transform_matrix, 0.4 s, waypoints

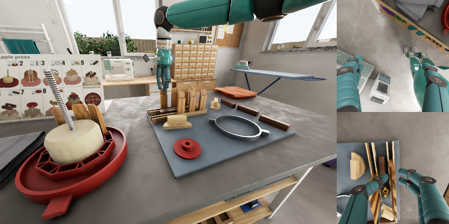R 557 -381 953, 5 -2 -100, 93 -36 6, 21, tips 0 -19 146, 12 20 146, -12 19 146. L 275 392 1181, 0 0 -100, 0 -100 0, 126, tips 0 75 145, 12 -74 147, -12 -74 147. Base. Head -42 26. Camera 176 -62 1071, 67 -61 -44, -67 -74 0
right matrix: 0.363 0.930 0.055 0.557 0.932 -0.363 -0.020 -0.381 0.002 0.058 -0.998 0.953; gripper: 0.021; thumb: 0.000 -0.019 0.146; index: 0.012 0.020 0.146; middle: -0.012 0.019 0.146
left matrix: 1.000 0.001 0.001 0.275 0.001 -1.000 0.004 0.392 0.001 -0.004 -1.000 1.181; gripper: 0.126; thumb: 0.000 0.075 0.145; index: 0.012 -0.074 0.147; middle: -0.012 -0.074 0.147
base: 0.000 0.000 0.000
head: -0.738 0.452

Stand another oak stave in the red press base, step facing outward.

right matrix: 0.363 0.930 0.055 0.558 0.932 -0.362 -0.020 -0.381 0.001 0.058 -0.998 0.925; gripper: 0.007; thumb: 0.000 -0.010 0.146; index: 0.012 0.012 0.146; middle: -0.012 0.011 0.147
left matrix: 1.000 0.001 0.000 0.275 0.001 -1.000 -0.001 0.391 0.000 0.001 -1.000 1.181
base: 0.000 0.000 0.001
head: -0.737 0.452
